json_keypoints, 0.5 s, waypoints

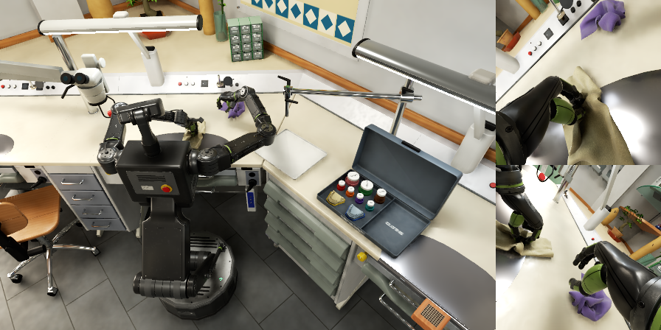R 590 -197 121, 17 30 -94, 45 82 35, 28, tips 15 25 124, 24 68 125, 6 68 125, -10 40 66, -21 39 60. L 493 -28 16, 1 0 -100, -100 1 -1, 3, tips 16 -39 124, 24 -57 125, 6 -56 125, -10 -40 64, -21 -39 58. Base. Camera -938 -536 1235, 69 10 -71, 8 -99 -6
{"right": {"points": [570.5, -233.4, 233.2, 579.7, -216.5, 112.4, 601.0, -177.2, 128.9], "thumb": [15.1, 25.4, 124.2], "index": [23.6, 68.1, 125.2], "middle": [6.0, 68.0, 125.4], "ring": [-9.9, 40.0, 66.1], "little": [-21.1, 39.2, 59.6]}, "left": {"points": [491.1, -27.4, 136.2, 481.3, -27.8, 16.0, 504.3, -28.1, 16.3], "thumb": [15.7, -38.7, 123.8], "index": [23.8, -57.1, 125.1], "middle": [6.0, -56.2, 124.8], "ring": [-10.0, -40.0, 63.8], "little": [-21.3, -39.4, 57.8]}, "base": [0.0, 0.0, 0.000]}

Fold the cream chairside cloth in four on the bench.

{"right": {"points": [570.0, -233.8, 232.6, 579.2, -217.1, 111.7, 600.7, -177.5, 128.3], "thumb": [15.0, 25.6, 124.2], "index": [23.7, 68.3, 125.3], "middle": [6.4, 68.0, 125.7], "ring": [-10.1, 40.1, 65.2], "little": [-21.2, 39.2, 59.5]}, "left": {"points": [493.5, -28.0, 135.3, 474.5, -28.0, 15.4, 512.3, -28.4, 15.3], "thumb": [14.5, -29.4, 124.3], "index": [23.6, -61.5, 125.1], "middle": [6.7, -65.3, 125.7], "ring": [-9.9, -40.1, 66.3], "little": [-20.9, -39.5, 58.3]}, "base": [-0.2, 0.0, 0.000]}
